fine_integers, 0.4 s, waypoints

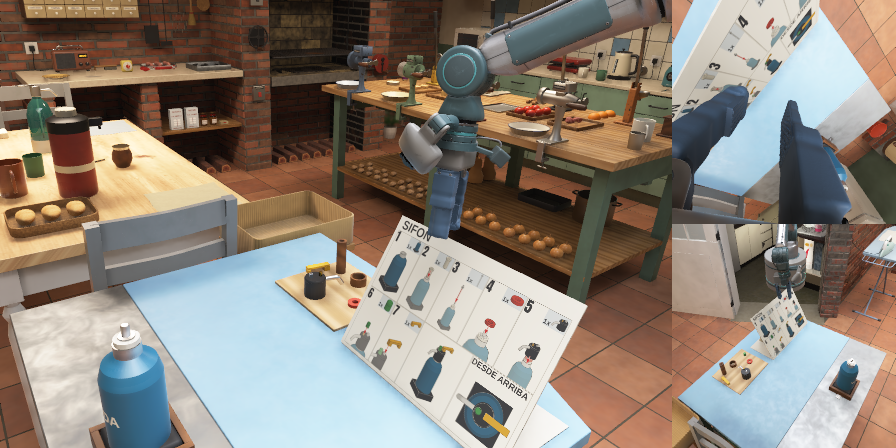R 331 -592 1142, 15 5 -99, 94 31 16, 41. Base. Camera 1001 -112 1496, -62 -68 -40, -75 67 3
33108,-59229,114151,17797,24618,1980,4076,0,0,0

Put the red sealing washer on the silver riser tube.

33282,-59154,114130,17804,24629,1969,4075,-1077,-1427,89
